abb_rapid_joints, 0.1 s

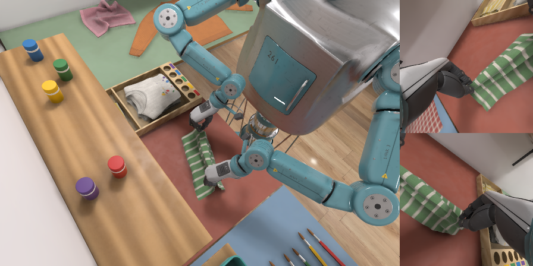R joints 74 21 -114 122 33 -98 136, 340 -89 86, -8 4 -100, 90 -42 -8, 0, tips 15 38 125, 22 51 126, 4 51 126. L joints 53 39 -79 112 29 -64 53, 430 104 86, -7 3 -100, -90 42 8, 0, tips 16 -39 125, 23 -51 126, 5 -49 124. Torso joints 352. Base. Camera 715 248 866, -39 -35 -85, -79 61 11
T_ROB_R: MoveAbsJ [74.3,20.8,-114.5,121.6,32.9,-98.5,136.0], vmax, fine, tool0;
T_ROB_R: g_MoveTo 0.0;
T_ROB_R: Set_thumb [14.9,38.0,124.9];
T_ROB_R: Set_index [22.0,50.8,125.6];
T_ROB_R: Set_middle [4.2,51.4,125.6];
T_ROB_L: MoveAbsJ [52.8,39.2,-79.3,111.7,28.6,-64.1,52.5], vmax, fine, tool0;
T_ROB_L: g_MoveTo 0.0;
T_ROB_L: Set_thumb [15.7,-39.3,124.6];
T_ROB_L: Set_index [22.6,-51.2,125.8];
T_ROB_L: Set_middle [5.3,-49.0,124.3];
Set_torso [351.9];
Set_base [0.0,0.0,0.0];

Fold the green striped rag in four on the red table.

T_ROB_R: MoveAbsJ [76.4,23.0,-111.6,123.9,37.1,-97.8,134.0], vmax, fine, tool0;
T_ROB_R: Set_thumb [18.2,69.6,110.2];
T_ROB_R: Set_index [19.5,31.9,116.5];
T_ROB_R: Set_middle [5.0,41.4,119.5];
T_ROB_L: MoveAbsJ [55.8,38.6,-78.4,112.1,34.1,-68.1,50.9], vmax, fine, tool0;
T_ROB_L: g_MoveTo 0.1;
T_ROB_L: Set_thumb [18.8,-68.9,110.2];
T_ROB_L: Set_index [18.5,-31.1,115.6];
T_ROB_L: Set_middle [5.2,-42.6,120.7];
